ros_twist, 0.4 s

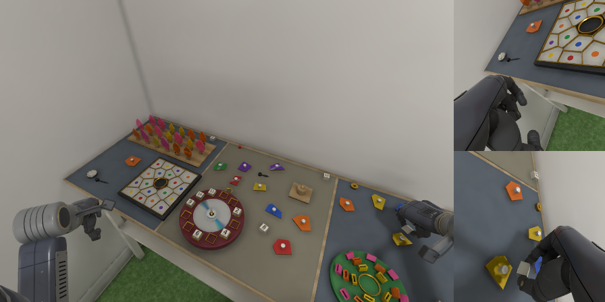R 504 -484 821, 17 -33 -93, 89 45 0, 6, tips 15 31 124, 15 61 125, 7 44 64, -10 41 57, -22 41 52. L 384 413 839, 0 0 -100, -86 -50 0, 25, tips 16 -19 106, 16 -75 107, 6 -44 74, -10 -40 66, -21 -39 60. Base. Camera 115 -14 1413, 74 12 -66, 14 -99 -2

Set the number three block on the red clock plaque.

right_twist: {linear: {x: 0.032, y: 0.061, z: 0.006}, angular: {x: 0.86, y: 0.37, z: -0.31}}
right_gripper: {position: 0.000}
right_thumb: {thumb_x: 0.000, thumb_y: 0.000, thumb_z: 0.000}
right_index: {index_x: 0.000, index_y: 0.000, index_z: 0.000}
right_middle: {middle_x: 0.000, middle_y: 0.003, middle_z: -0.001}
right_ring: {ring_x: -0.002, ring_y: 0.003, ring_z: -0.003}
right_little: {little_x: -0.001, little_y: 0.003, little_z: -0.003}
left_twist: {linear: {x: 0.000, y: 0.000, z: 0.000}, angular: {x: 0.00, y: 0.00, z: 0.00}}
left_gripper: {position: 0.025}
left_thumb: {thumb_x: 0.000, thumb_y: 0.000, thumb_z: 0.000}
left_index: {index_x: 0.000, index_y: 0.000, index_z: 0.000}
left_middle: {middle_x: 0.000, middle_y: 0.000, middle_z: 0.000}
left_ring: {ring_x: 0.000, ring_y: 0.000, ring_z: 0.000}
left_little: {little_x: 0.000, little_y: 0.000, little_z: 0.000}
cmd_vel: {linear: {x: 0.000, y: 0.000}, angular: {z: 0.000}}
